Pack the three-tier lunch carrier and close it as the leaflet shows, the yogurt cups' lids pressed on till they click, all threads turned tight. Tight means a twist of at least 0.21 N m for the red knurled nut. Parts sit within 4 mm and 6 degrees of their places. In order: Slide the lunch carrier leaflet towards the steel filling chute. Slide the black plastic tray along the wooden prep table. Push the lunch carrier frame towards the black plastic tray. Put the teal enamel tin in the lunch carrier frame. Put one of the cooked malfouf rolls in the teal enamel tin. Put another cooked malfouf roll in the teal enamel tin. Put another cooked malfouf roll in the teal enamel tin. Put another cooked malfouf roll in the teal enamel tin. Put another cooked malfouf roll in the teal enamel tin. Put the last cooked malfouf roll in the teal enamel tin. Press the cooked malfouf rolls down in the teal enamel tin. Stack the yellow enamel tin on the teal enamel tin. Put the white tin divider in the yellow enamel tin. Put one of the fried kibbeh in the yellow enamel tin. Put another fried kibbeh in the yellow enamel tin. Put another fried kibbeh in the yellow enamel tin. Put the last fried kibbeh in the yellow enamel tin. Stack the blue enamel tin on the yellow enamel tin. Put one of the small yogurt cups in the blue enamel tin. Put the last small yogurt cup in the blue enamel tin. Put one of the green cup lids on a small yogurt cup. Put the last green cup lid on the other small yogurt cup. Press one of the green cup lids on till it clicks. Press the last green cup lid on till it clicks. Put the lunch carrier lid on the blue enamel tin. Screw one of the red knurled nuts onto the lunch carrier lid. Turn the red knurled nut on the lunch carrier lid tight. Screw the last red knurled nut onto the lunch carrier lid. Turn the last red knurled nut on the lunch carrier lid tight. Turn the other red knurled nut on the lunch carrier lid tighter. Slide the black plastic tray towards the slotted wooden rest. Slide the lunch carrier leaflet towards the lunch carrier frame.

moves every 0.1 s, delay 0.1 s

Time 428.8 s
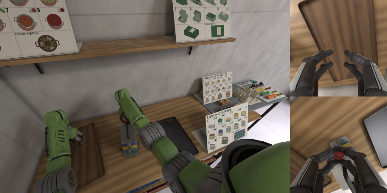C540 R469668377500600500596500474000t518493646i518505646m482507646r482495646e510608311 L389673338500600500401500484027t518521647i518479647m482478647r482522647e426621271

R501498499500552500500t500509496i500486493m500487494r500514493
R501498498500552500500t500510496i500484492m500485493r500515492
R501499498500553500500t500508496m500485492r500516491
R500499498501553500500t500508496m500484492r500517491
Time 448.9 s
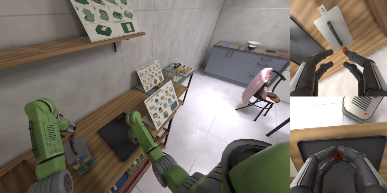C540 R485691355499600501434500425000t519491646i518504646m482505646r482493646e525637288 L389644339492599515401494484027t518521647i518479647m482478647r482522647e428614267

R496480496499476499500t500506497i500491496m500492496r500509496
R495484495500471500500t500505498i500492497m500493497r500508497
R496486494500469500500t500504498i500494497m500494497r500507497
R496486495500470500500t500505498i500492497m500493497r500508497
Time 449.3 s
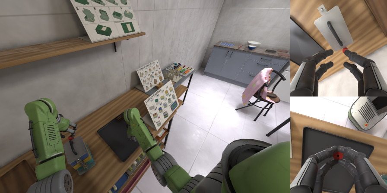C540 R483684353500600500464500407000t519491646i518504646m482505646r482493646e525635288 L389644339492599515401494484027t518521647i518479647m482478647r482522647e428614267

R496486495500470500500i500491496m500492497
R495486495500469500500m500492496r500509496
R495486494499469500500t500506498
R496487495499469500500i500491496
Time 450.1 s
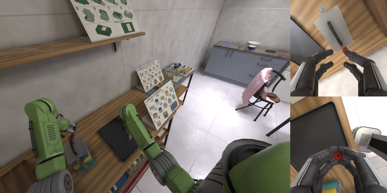C540 R479672349500600500553500415000t519492646i518504646m482505646r482493646e523628288 L389644339492599515401494484027t518521647i518479647m482478647r482522647e428614267

R496486495500470500500
R496486495500469500500
R496486495500469500500
R496487495500470500500
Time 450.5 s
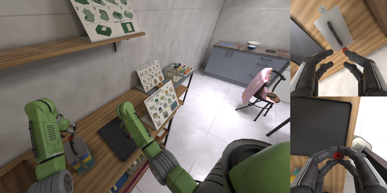C540 R476666347500600500585500448000t519491646i518504646m482505646r482493646e522623287 L389644339492599515401494484027t518521647i518479647m482478647r482522647e428614267

R496487494500469500500
R496486494500469500500
R496486495500470500500
R496486495500470500500
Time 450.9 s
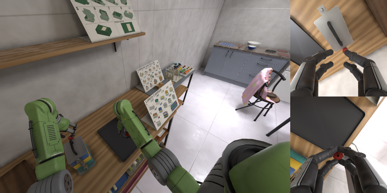C540 R474660345500600500600500497000t519491646i518504646m482505646r482493646e521617286 L389644339492599515401494484027t518521647i518479647m482478647r482522647e428614267

R496486495499469500500
R496486495499469500500
R495486495500469501500
R495486494500470501500
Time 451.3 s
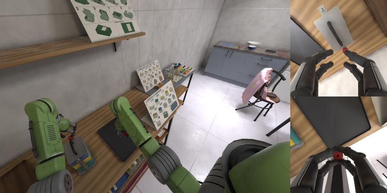C540 R472655344500600500593500537000t519491646i518504646m482505646r482493646e520612286 L389644339492599515401494484027t518521647i518479647m482478647r482522647e428614267

R496487494500471500500
R497488495500474500500
R498491497500481500500
R499494498500488500500
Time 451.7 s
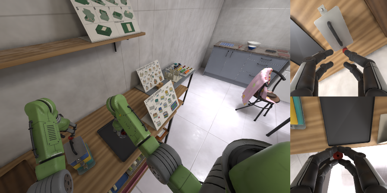C540 R470650342500600500570500571000t519491646i518504646m482505646r482493646e519607285 L389644339492598515401494484027t518521647i518479647m482478647r482522647e428614267

R500497499500494500500t499505498i500492496m500493497r500508497
R501499499t499504498i500493497m500494498r500506497
hold
Rt500504498
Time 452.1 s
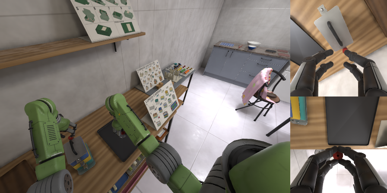C540 R469649341500600500564500576000t518491646i518504646m482505646r482493646e519605285 L389644339492599515401494484027t518521647i518479647m482478647r482522647e428614267

B500500501
B501501508
B504503520
B507505534
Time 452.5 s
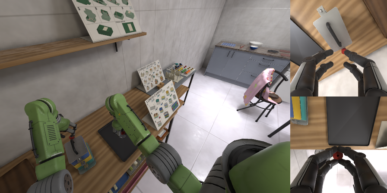C540 R469649341500600500565500576000t519491646i518504646m482505646r482492646e519605285 L389644339492598515401494484027t518521647i518479647m482478647r482522647e428614267

B509507548
B511508559
B512510566
B513511571
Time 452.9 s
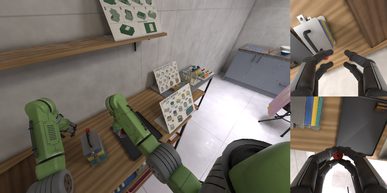C540 R469649342500600500565500576000t519491646i518504646m482505646r482492646e521605284 L389644339492599515401494484027t518521647i518479647m482478647r482522647e430614268

B513511573
B513510571
B512509566
B511508560
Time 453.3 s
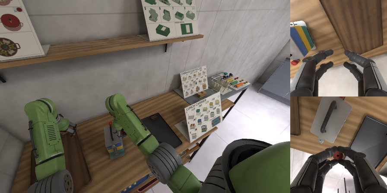C540 R470649341500600500565500576000t519491646i518504646m482505646r482492646e522605284 L389644338492599515401495484027t518521647i518479647m482478647r482522647e431614268

B509507550
B507505537
B504503523
hold
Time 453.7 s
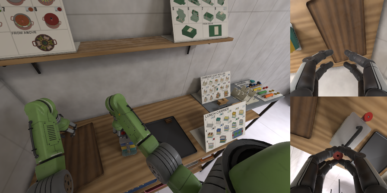C540 R470649341501600500565500576000t519491646i518504646m482505646r482492646e521605285 L389644338492599515401495484027t518521647i518479647m482478647r482522647e430614267

hold
hold
hold
hold
